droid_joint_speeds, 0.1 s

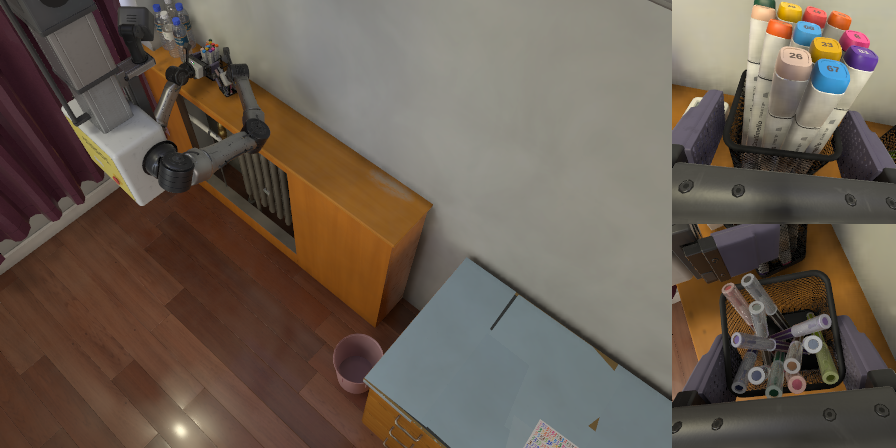R joints 65 -2 -73 66 -106 51 -20, 580 210 1009, 14 70 -70, 98 -20 1, 79. L joints 11 2 17 110 -164 45 -15, 590 357 1005, 97 8 -21, 8 -100 0, 94. Torso joints 407. Base. Camera -347 -1279 2597, 38 35 -85, 69 -73 1

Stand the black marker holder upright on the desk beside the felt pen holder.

[0.00, 0.01, 0.00, 0.02, 0.00, 0.00, 0.01, 0.22, 0.03, -0.02, -0.01, -0.03, -0.03, 0.00, 0.00, 0.00, 0.000, 0.000, 0.000, 0.00]
